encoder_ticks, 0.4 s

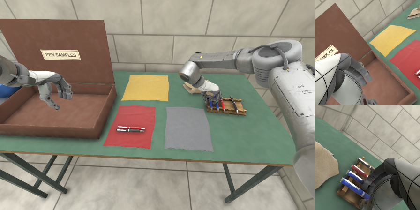R joints 86 43 -104 59 -104 101 -44, 675 -373 852, -6 -20 -98, -25 -94 21, 20, tips 16 32 134, 26 69 135, 7 69 135, -11 43 71. L joints 73 90 -63 116 -97 58 -146, 552 291 1033, 0 0 -100, -97 26 0, 39, tips 14 -23 134, 25 -78 136, 6 -78 135, -11 -79 131. Torso joints 667. Base. Camera 135 -9 1372, 72 -9 -69, -12 -99 0
3028,2543,864,2716,868,3202,1544,20,16,32,134,26,69,135,7,69,135,-11,43,71,2882,3069,1330,3364,949,2710,386,39,14,-23,134,25,-78,136,6,-78,135,-11,-79,131,667,0,0,2048

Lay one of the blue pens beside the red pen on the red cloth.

3027,2542,863,2716,868,3201,1545,17,16,35,134,26,67,135,7,66,135,-11,43,71,2882,3069,1330,3364,949,2710,386,40,14,-23,134,25,-79,135,6,-78,135,-11,-80,131,667,0,0,2048
